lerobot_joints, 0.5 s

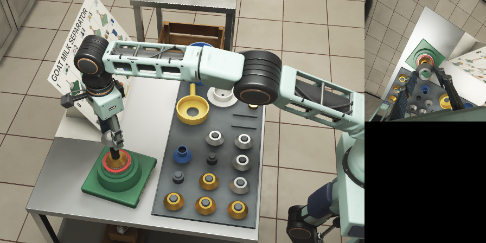R joints -8 59 -19 37 15 86 -48, 703 20 1073, 0 -1 -100, 70 -71 0, 55. Torso joints 411. Base. Camera 391 713 2028, 11 -62 -78, -99 -16 -2
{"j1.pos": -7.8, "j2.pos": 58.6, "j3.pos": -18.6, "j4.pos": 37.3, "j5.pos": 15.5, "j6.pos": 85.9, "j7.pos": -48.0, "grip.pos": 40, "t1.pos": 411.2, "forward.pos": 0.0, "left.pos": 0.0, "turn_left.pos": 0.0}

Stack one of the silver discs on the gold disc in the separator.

{"j1.pos": -8.2, "j2.pos": 59.7, "j3.pos": -17.8, "j4.pos": 43.2, "j5.pos": 15.5, "j6.pos": 79.1, "j7.pos": -49.1, "grip.pos": 36, "t1.pos": 411.3, "forward.pos": -0.2, "left.pos": -0.1, "turn_left.pos": 0.0}
